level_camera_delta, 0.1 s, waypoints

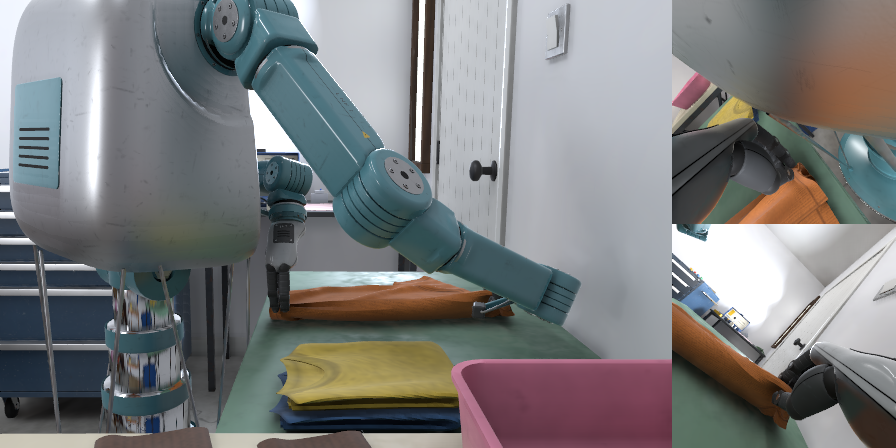R 275 272 957, -1 72 70, 3 -70 72, 0, tips 15 42 122, 22 56 125, 4 56 125. L -95 276 935, -1 99 15, -7 -15 99, 0, tips 12 -44 122, 21 -55 124, 5 -54 125. Base. Camera 1097, 0 15 99, 100 -1 0

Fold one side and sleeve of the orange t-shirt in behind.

R499509493500500500500t505530484i498475488m501489494 L500509492500500500500t507471484i499522489m500510494 B500500500
